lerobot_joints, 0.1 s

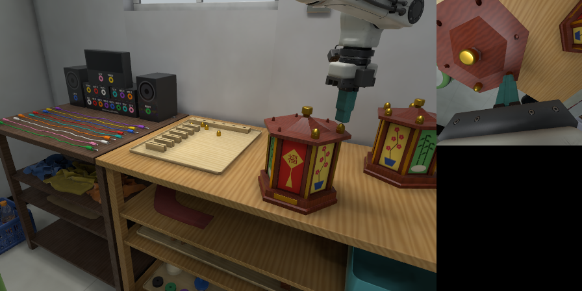R joints 106 81 -96 72 -97 82 -79, 552 -516 235, 0 0 -100, 72 -69 0, 0. Torso joints 535. Base. Camera -140 -536 415, 82 42 -39, 46 -89 3
{"j1.pos": 106.2, "j2.pos": 80.7, "j3.pos": -95.8, "j4.pos": 72.3, "j5.pos": -97.2, "j6.pos": 81.7, "j7.pos": -79.3, "grip.pos": 0, "t1.pos": 534.6, "forward.pos": 0.0, "left.pos": 0.0, "turn_left.pos": 0.0}

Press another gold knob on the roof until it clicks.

{"j1.pos": 106.6, "j2.pos": 83.2, "j3.pos": -94.0, "j4.pos": 76.3, "j5.pos": -95.8, "j6.pos": 84.3, "j7.pos": -76.2, "grip.pos": 38, "t1.pos": 534.4, "forward.pos": 0.0, "left.pos": 0.1, "turn_left.pos": 0.0}
